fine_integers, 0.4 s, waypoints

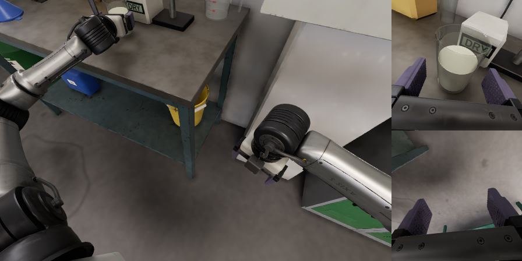R 434 43 568, 0 0 -100, 0 -100 0, 94. L 496 675 704, 72 66 -21, 67 -74 0, 94. Base. Camera 210 46 1004, 39 35 -85, 67 -74 0
43428,4289,56750,-31409,1,1,9400,49556,67491,70377,-20016,-7729,-16143,9400,0,0,0

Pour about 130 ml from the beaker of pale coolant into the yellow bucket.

43468,4307,56748,-31410,0,-1,9400,52132,69830,69700,-20020,-7696,-16188,9400,4,-19,1
